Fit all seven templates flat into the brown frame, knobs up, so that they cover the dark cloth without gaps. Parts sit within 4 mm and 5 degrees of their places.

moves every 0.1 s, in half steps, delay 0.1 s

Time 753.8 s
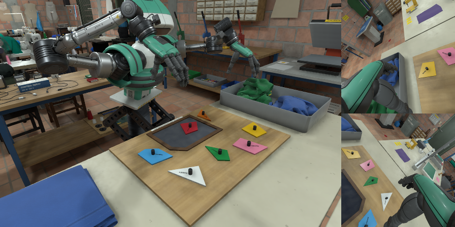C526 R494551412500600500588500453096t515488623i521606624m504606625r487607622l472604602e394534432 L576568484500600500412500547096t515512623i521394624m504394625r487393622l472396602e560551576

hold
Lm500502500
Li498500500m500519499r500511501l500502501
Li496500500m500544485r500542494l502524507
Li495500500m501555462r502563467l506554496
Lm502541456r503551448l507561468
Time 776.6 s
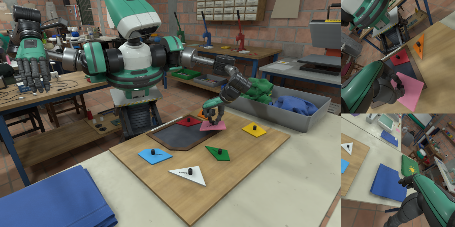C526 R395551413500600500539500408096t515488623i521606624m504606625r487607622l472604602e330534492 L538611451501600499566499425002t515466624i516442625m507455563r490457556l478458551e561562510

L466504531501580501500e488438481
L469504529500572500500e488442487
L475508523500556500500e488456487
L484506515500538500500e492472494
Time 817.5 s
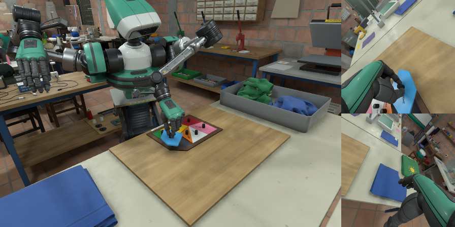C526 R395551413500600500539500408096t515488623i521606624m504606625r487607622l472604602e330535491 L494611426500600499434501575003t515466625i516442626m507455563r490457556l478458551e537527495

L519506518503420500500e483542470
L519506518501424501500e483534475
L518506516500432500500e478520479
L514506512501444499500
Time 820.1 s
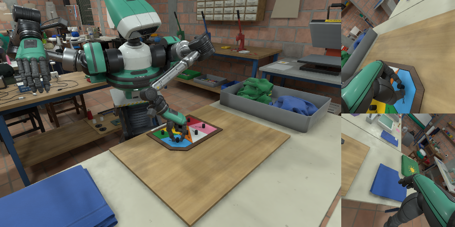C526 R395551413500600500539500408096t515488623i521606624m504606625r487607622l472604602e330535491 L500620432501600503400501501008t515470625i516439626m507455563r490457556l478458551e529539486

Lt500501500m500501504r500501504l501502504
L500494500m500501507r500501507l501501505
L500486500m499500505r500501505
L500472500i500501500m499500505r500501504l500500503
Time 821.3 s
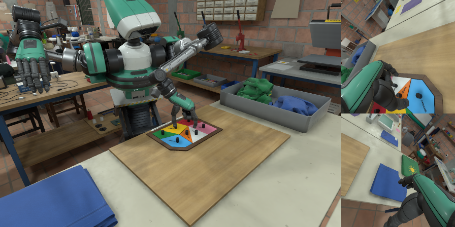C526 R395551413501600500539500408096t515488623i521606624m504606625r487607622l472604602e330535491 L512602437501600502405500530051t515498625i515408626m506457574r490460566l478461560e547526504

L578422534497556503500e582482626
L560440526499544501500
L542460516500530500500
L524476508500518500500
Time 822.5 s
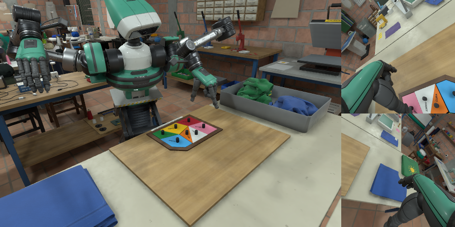C526 R395551413500600500539500408096t515488623i521606624m504606625r487607622l472604602e330535491 L528585443500600500424500565070t515512623i515398625m506457574r490460566l478461560e561525527

hold
hold
hold
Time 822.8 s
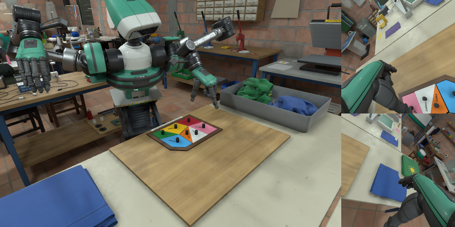C526 R395551413500600500539500408096t515488623i521606624m504606625r487607622l472604602e330535491 L528585443500600500424500565070t515512623i515398625m506457574r490460566l478461560e561525527

hold
hold
hold
hold
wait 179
done
